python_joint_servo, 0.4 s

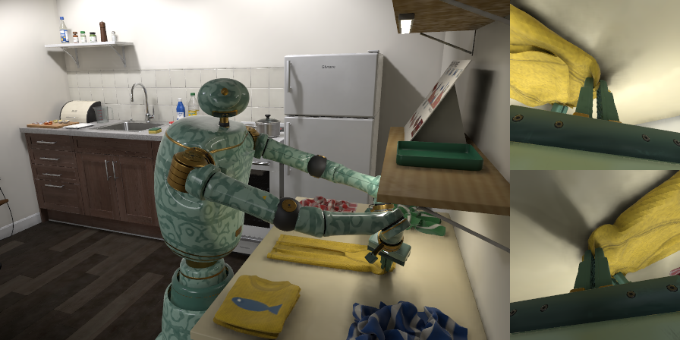R joints 83 4 -57 32 108 -93 -22, 674 -56 784, -2 47 -88, -93 32 18, 3. L joints 83 13 -72 53 100 -78 -9, 682 55 783, 19 -37 -91, 91 41 2, 8. Torso joints 219. Base. Camera 633 -1154 1392, -32 91 -27, 95 33 -2
right.servo_j([1.443, 0.076, -1.001, 0.558, 1.881, -1.631, -0.378])
right.gripper.move(0.003)
left.servo_j([1.445, 0.231, -1.256, 0.933, 1.738, -1.357, -0.159])
left.gripper.move(0.008)
torso.move(0.219)
base.move(0.000, 0.000, 0.000)

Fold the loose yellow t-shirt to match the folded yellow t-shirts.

right.servo_j([1.438, 0.271, -1.074, 1.029, 1.960, -1.709, -0.146])
right.gripper.move(0.001)
left.servo_j([1.499, 0.345, -1.266, 1.211, 1.793, -1.467, -0.038])
